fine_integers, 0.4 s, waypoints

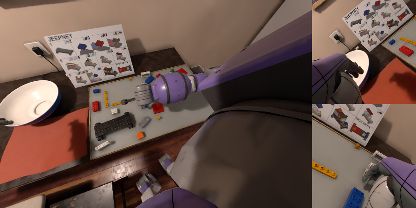R 411 -195 64, 0 0 -100, 84 -54 0, 80, tips 15 -1 125, 24 94 126, 6 94 125, -10 40 66. L 515 309 222, 0 0 -100, -87 50 0, 96, tips 15 12 123, 21 -106 124, 4 -106 125, -13 -107 122. Base. Head -41 61. Camera 122 -43 579, 37 -32 -87, -66 -75 0
41106,-19470,6438,27535,15108,-11,7977,1517,-81,12458,2385,9389,12550,606,9404,12530,-1023,4031,6559,51512,30881,22157,15705,-27207,-35,9600,1507,1203,12307,2108,-10570,12422,400,-10624,12529,-1252,-10687,12156,0,0,0,-7163,10646

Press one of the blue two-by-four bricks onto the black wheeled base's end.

41122,-19405,2702,27530,15118,-15,8021,1526,-110,12454,2386,9407,12548,606,9387,12529,-1024,4031,6550,51510,30874,22158,15704,-27207,-36,9600,1507,1203,12307,2108,-10570,12422,400,-10624,12529,-1252,-10688,12155,-20,8,-1,-7161,10645
